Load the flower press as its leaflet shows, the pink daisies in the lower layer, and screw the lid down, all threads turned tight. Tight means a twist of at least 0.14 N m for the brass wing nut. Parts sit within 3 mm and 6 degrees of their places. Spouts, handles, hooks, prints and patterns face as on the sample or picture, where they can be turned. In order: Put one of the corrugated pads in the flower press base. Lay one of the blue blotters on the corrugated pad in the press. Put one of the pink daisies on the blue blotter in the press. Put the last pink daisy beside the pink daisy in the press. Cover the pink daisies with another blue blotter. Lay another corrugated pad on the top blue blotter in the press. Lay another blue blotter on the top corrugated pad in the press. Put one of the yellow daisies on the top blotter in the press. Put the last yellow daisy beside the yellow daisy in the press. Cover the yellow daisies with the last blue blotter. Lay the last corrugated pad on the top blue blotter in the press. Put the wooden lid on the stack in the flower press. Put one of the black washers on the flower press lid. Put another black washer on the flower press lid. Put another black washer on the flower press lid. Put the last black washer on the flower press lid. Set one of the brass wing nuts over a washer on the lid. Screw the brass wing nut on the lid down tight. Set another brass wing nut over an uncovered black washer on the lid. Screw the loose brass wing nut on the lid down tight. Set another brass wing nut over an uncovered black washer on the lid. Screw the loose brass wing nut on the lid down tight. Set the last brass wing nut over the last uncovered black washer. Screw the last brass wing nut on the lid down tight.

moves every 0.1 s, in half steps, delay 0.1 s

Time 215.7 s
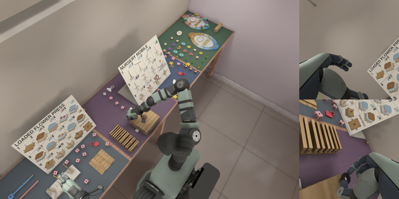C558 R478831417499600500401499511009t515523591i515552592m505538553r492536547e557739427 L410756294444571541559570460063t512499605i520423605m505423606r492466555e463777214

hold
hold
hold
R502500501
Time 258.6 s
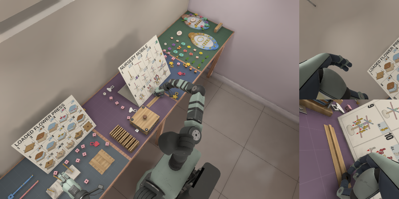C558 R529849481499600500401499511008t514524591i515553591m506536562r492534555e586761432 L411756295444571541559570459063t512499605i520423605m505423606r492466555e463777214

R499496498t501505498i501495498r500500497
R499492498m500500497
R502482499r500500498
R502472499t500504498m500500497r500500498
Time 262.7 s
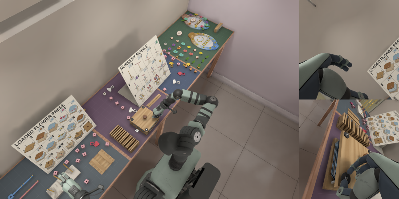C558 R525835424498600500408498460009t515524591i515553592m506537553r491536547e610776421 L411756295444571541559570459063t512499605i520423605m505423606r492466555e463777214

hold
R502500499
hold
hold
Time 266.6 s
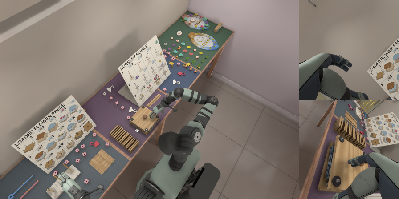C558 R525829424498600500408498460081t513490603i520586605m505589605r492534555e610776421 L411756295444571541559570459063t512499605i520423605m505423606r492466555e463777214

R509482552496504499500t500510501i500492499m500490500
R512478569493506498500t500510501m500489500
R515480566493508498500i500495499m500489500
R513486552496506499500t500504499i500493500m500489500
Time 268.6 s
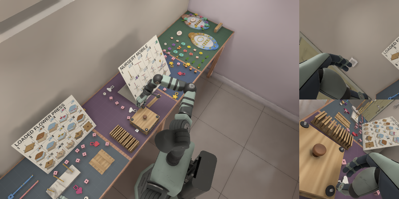C558 R492824440501600494418497443023t513521605i520557605m505557605r492533556e572770444 L417756268435571525567570476063t512499605i520423605m505423606r492466555e489777204

B515486580
B514486579
B513487576
B512488571
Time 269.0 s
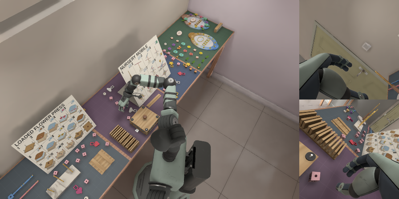C558 R460824431502600494434497425024t513521605i520558605m505558605r492533556e538770453 L428756246431571509571570493063t512499605i520423605m505423606r492466555e513777200

B511488566
B510490557
B509491549
B507493538
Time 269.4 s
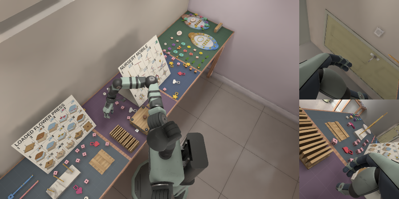C558 R439823419503600494448497415024t513521605i520558605m505558605r492533556e508770455 L440756231430571497571570505063t512499605i520423605m505423606r492466555e534777202

B504495527
B502497515
hold
hold
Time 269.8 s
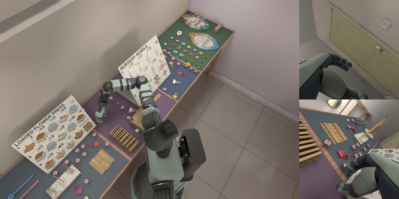C558 R427824411504600495458497409024t513521605i520558605m505558605r492533556e495770454 L448756224431571489570570513063t512499605i520423605m505423606r492466555e542777204

hold
hold
R481506528498506499500
R459514560495512497500
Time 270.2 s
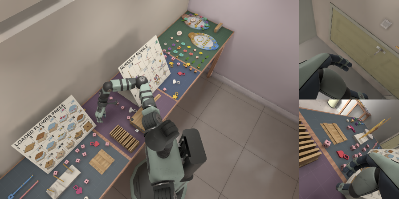C558 R427823411504600495458497409024t513521605i520558605m505558605r492533556e495770454 L448756224431571489570570513063t512499605i520423605m505423606r492466555e542777204

R443520577494518495500
R436520581495522497500
R432520580498524499500
R429520577500524500500
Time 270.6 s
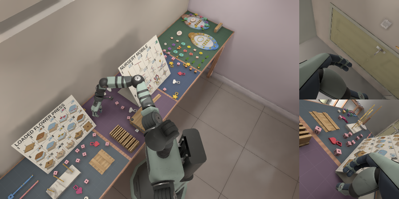C558 R416827425506599490447495415024t513521605i520558605m505558605r492533556e488764451 L448756224431571489570570513063t512499605i520423605m505423606r492466555e542777204

R422522568503524503500
R414526554506520505500
R408532533508514506500
R407538510512510507500
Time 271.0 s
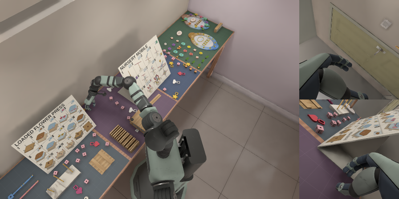C558 R402832439504599490435495424024t513521605i520558605m505558605r492533556e473762444 L448756224431571489570570513063t512499605i520423605m505423606r492466555e542777204

R421536494512506505500
R440528488510504505500
R469514492
hold
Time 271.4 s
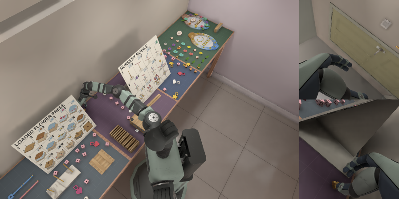C558 R383839441501600498431499428024t513521605i520558605m505558605r492533556e459770432 L448756224431572489570570513063t512499605i520423605m505423606r492466555e542777204

R502498499
hold
R502500501
R506502507500498500500
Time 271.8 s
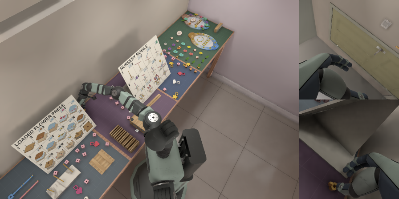C558 R381840441499600499430499428024t513521605i520558605m505558605r492533556e458771431 L448756224431571489570570513063t512499605i520423605m505423606r492466555e542778204

R512506511
R512514511
R509520510
R506522505
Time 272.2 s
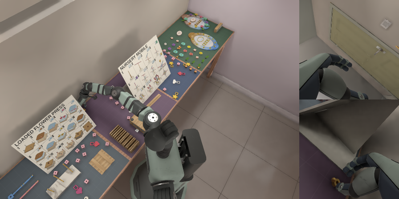C558 R382842443499600499431499428024t513521605i520558605m505558605r492533556e458772432 L448756224431571489570570513063t512499605i520423605m505423606r492466555e542777204

R502520499
R501516498
R502510499
hold
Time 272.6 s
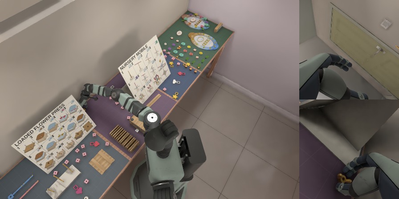C558 R382847443499600499431499428024t513521605i520558605m505558605r492533556e457776431 L448756224431571489570570513063t512499605i520423605m505423606r492466555e542777204

hold
hold
Rt500505500i500496500m500497500
Rt500507500i500495500m500495500
Ri500494500m500495500
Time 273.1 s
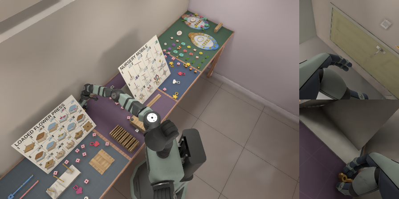C558 R382847443499600499431499428020t513523605i520556606m505556605r492533556e457777430 L448756224431571489570570513063t512499605i520423605m505423606r492466555e542777204

Rt500507499i500494500m500495500
Rt500506499i500494500m500495500
Ri500494500m500495500
Rt500503499i500498499m500499499
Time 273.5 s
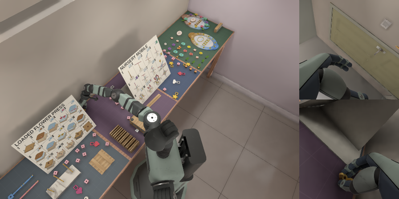C558 R382847443499600499431499428009t513528605i520550606m505551606r492533556e457777430 L448756224431571489570570513063t512499605i520423605m505423606r492466555e542777204

Rt501507497i499497498m500498498r500500498
R504496499
R504490499t501508498i499496499m500497499r500500497
R502480501
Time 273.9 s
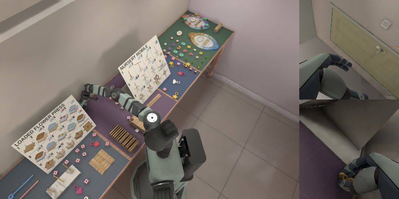C558 R382847443499600499431499428008t513529604i520550605m506551605r492534554e457776431 L448756224431571489570570513063t512499605i520423605m505423606r492466555e542777204

R502468501
R504468499r500500498
R504474499
R502484499
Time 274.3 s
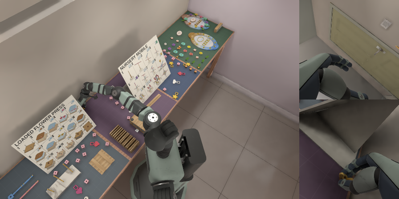C558 R383842443499600499431499428008t513529605i520550606m506551605r492534552e458772432 L448756224431571489570570513063t512499605i520423605m505423606r492466555e542777204

Rr500501499
hold
hold
R516488497496496501500
R534476494492494500500
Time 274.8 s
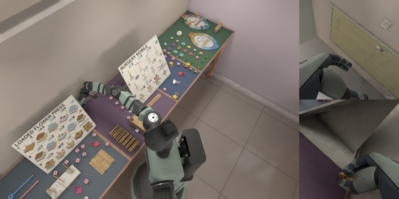C558 R382840443499600499431499428008t513529605i520550606m506551605r492534550e458771432 L448756224431571489570570513063t512499605i520423605m505423606r492466555e542777204

R558456493484492501500
R578442488475488501500
R584436482473484501500e567474545
R583436476473484500500
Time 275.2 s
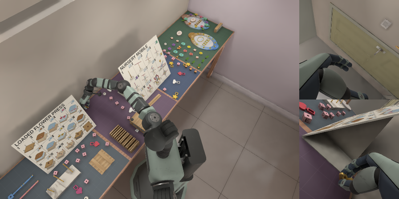C558 R391834442499600490435492425008t513529605i520550606m506551605r492534550e469764441 L448756224431572489570570513063t512499605i520423605m505423606r492466555e542778204

R574434462477486498500
R564436446479486498500
R543442427482486497500
R523450414486486496500
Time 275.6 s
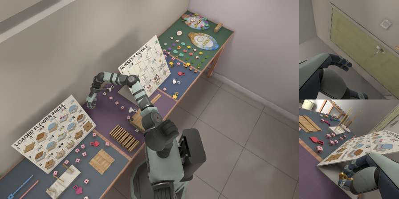C558 R408819433500596471444476421008t513529605i520550606m506551605r492534550e482761449 L448756224431571489570570513063t512499605i520423605m505423606r492466555e542777204

R500460406492488494500
R484472401494490493500
R472484398498490494500
R464494398501492496500
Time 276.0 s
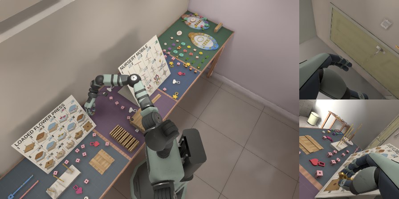C558 R409811413507593464450472418008t513529605i520550606m506551605r492534550e483759449 L448756224431571489570570513063t512499605i520423605m505423606r492466555e542777204

R462500398503494495500
R460506399505496494500
R462510398509496495500
R465514400512498497500e437494447
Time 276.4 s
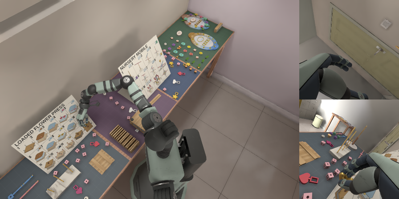C558 R401811392513594467454477414008t513529605i520550606m506551605r492534550e471756441 L448756224431571489570570513063t512499605i520423605m505423606r492466555e542777204

R467516399512500499500e440498444
R471522398512500499500e440500438
R477522398513502501500
R483524399513504502500
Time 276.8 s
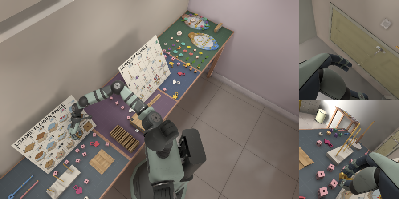C558 R394814373516596475454485412008t513529605i520550606m506551605r492534550e458754429 L448756224431571489570570513063t512499605i520423605m505423606r492466555e542777204

R489520418511504503500
R494514443507502502500
R498506471
hold
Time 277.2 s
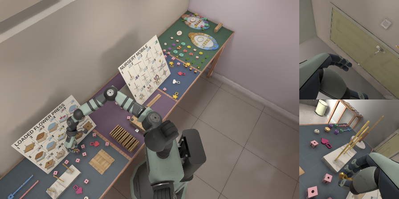C558 R390819353515598484452493412008t513529605i520550606m506551605r492534550e450754418 L448756223431572489570570513063t512499605i520423605m505423606r492466555e542777204

hold
hold
hold
hold
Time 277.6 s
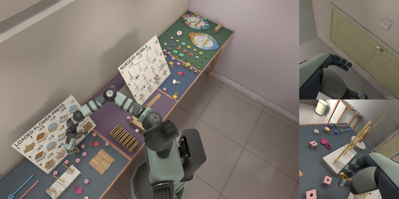C558 R390820351515598484452492412008t513529605i520550606m506551605r492534550e450754417 L448756224431571489570570513063t512499605i520423605m505423606r492466555e542778204

hold
R501500504
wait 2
R501498502
hold
B498499498
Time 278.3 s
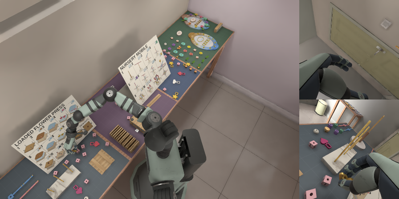C558 R390820352515598484452492412008t513529605i520550606m506551605r492534550e450754417 L448756224431571489570570513063t512499605i520423605m505423606r492466555e542778204

B492496492
B482491484
B472487476
B463483468
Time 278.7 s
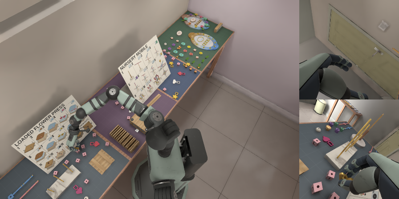C558 R394820359514598484450493414008t513529605i520550606m506551605r492534550e455754422 L448757229431572492571570511063t512499605i520423605m505423606r492466555e543778206

B455480461
B449477455
B444475450
B440473446
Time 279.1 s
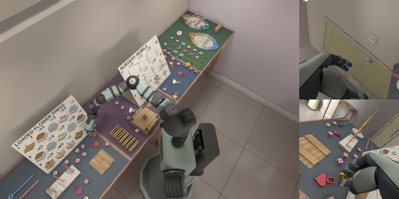C558 R418820388512598482440493421008t513529605i520550606m506551605r492534550e483754441 L456756252430571500571570502063t512499605i520423605m505423606r492466555e546778217

B438473445
B437473445
B437473445
B440474447
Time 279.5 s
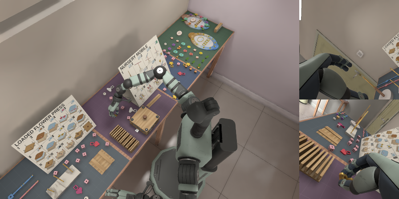C558 R454820422509598480427492432008t513529605i520550606m506551605r492534550e526754463 L469756282431571511571570490063t512499605i520423605m505423606r492466555e552778232

B445476451
R499500498502500499500 B450478455
B457480461
B464483468
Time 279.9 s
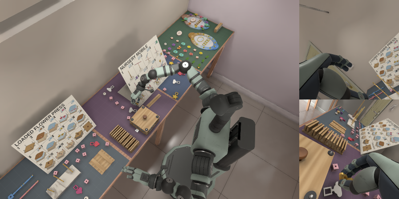C558 R490820446506598479418493443008t513529605i520550606m506551605r492534550e568754477 L485756306433571521569570480063t512499605i520423605m505423606r492466555e559777245

B473488476
B482492484
B492496492
hold
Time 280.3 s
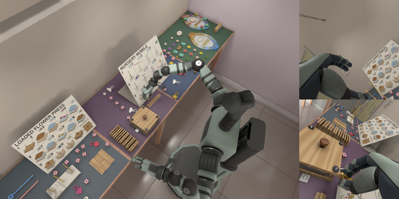C558 R506820455504598479415493448008t513529605i520550606m506551605r492534550e590754481 L493756315435571525567570476063t512499605i520423605m505423606r492466555e564777251

hold
hold
hold
hold
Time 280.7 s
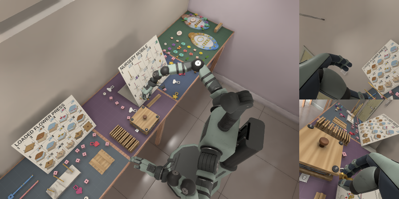C558 R506820455505598479415493448008t513529605i520550606m506551605r492534550e591754482 L492756315435572525568570476063t512499605i520423605m505423606r492466555e564777251

hold
hold
R500500500t501506498i499495498r500501499
hold
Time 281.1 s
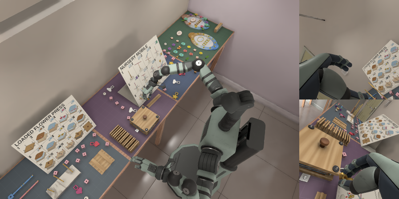C558 R506820456505598479415493448008t513529605i520550606m506551605r492535550e591754482 L492756315435571526567570476063t512499605i520423605m505423606r492466555e564778251

hold
R495500489502502501500
R485504475504502501500
R469508451507504502500
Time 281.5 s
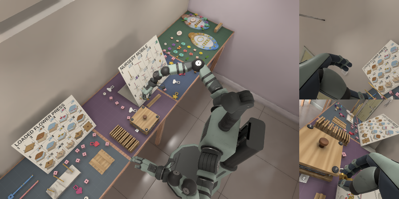C558 R505820454504598480414493449008t513529605i520549605m506550605r492535550e591754481 L493756315435571525567570476063t512499605i520423605m505423606r492466555e564777251

R456512434509508502500
R449514423511508503500
R446514422513508502500
R448514419513508502500
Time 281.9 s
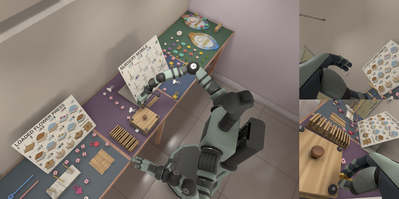C558 R497823443503599486412496452008t513529605i520549605m506550605r492535550e581753475 L492756315435571525567570476063t512499605i520423605m505423606r492466555e564777251

R448512421512510505500
R449512425512510505500e443514433
R452512428511508503500
R464510448509506502500
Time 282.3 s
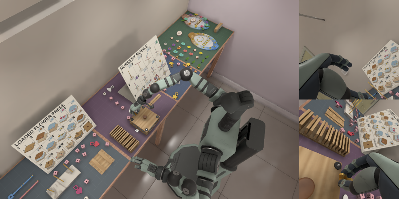C558 R485826426500600495409498458008t513529605i520549605m506550605r492535550e569754461 L492756315435571525567570476063t512499605i520423605m505423606r492466555e564777251

R478506467505504503500
R492502486502502501500
hold
hold
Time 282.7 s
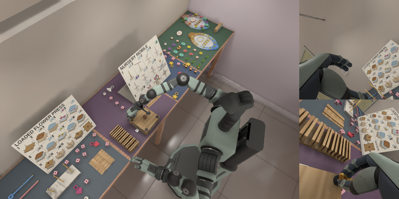C558 R479828418499600500408499461008t513529605i520549605m506550605r492535550e563756452 L492756315435571526567570476063t512499605i520423605m505423606r492466555e564777251

hold
R502500499
R502502499
R502506501
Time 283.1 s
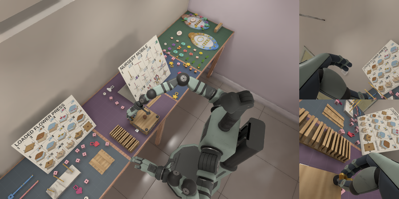C558 R478828418499600500408499461008t513529605i520549605m506550605r492535550e563756452 L492756315435571526567570476063t512499605i520423605m505423606r492466555e564777251

R502508501
R502508501
R502508501500502500500
R502508501500518500500
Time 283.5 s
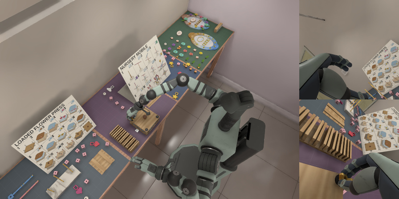C558 R478830418499600500408499461008t513529605i520549605m506550605r492535550e562757452 L492756315435571526567570476063t512499605i520423605m505423606r492466555e564777251

R502504499500536500500
R504502499500552500500
R504502499500562500500
R504500501500552500500
